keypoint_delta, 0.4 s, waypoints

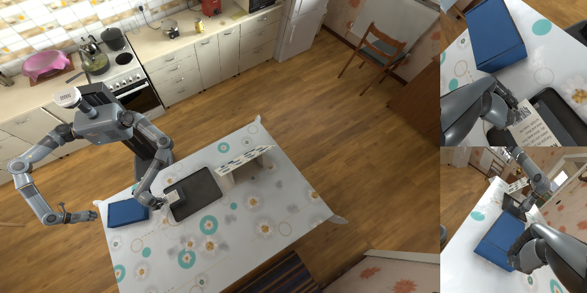R -911 1251 142, 10 99 2, 98 -10 14, 0, tips 17 41 123, 24 52 125, 6 50 124, -13 41 61. L -483 1311 239, 52 81 28, 70 -59 39, 0, tips 17 -38 123, 24 -53 125, 6 -53 123, -13 -40 65. Base. Camera 1403, -6 89 44, 100 7 0

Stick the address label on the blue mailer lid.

R501500500494501499503500500t500502499i500497499m500500499r500500500 L501502500504497502497503499t502485495i499509497m500506497r500500495 B500500500
